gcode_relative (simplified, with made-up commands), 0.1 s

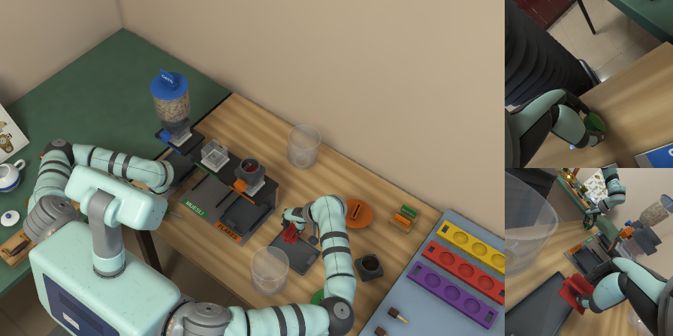R 544 -182 107, 0 0 -100, -2 100 0, 10, tips 13 26 104, 20 49 105, 4 49 105. L 410 211 22, 46 10 -88, 86 19 47, 18, tips 13 -18 105, 14 -59 105, 5 -37 58. Base. Camera -165 -556 1478, 48 35 -80, 58 -81 -1

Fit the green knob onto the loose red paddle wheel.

T1 G91 G1 X0.0 Y0.0 Z0.0 A0.0 B0.0 C0.0 S0.0
T2 G91 G1 X0.0 Y0.0 Z0.0 A0.0 B0.0 C0.0 S2.7
